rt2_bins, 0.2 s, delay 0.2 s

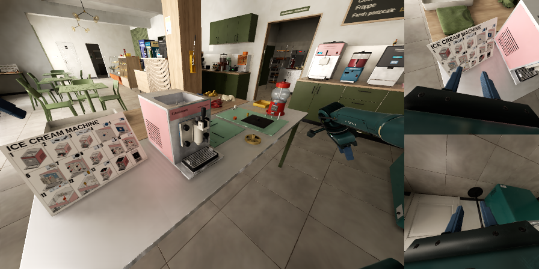R 435 -704 176, -28 -50 -82, 87 -49 0, 39. L 511 380 412, 64 0 -77, 0 -100 0, 43. Base. Camera 118 -19 531, 85 -18 -50, -20 -98 0

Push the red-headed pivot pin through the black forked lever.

0 128 128 128 128 128 128 165 128 128 128 128 128 128 155 130 119 130
